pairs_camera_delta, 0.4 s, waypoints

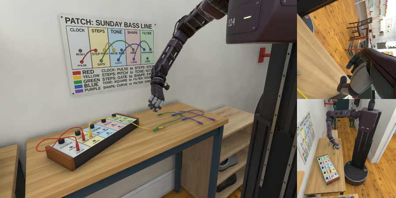R 14 52 731, -49 87 5, 37 26 -89, 11, tips 15 23 91, 14 56 92, 5 37 62, -8 34 55, -18 33 50. Base. Camera 378, -2 -96 -28

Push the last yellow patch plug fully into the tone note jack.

position x=+33 y=+10 z=+64 rotation rx=+2.9 ry=-19.7 rz=-11.2 grip=+1 thumb thumb_x=+0 thumb_y=-1 thumb_z=+0 index index_x=+0 index_y=+0 index_z=+0 middle middle_x=+0 middle_y=+0 middle_z=+0 little little_x=+0 little_y=+0 little_z=+0 | base forward=+0 left=+0 turn_left=+0.0
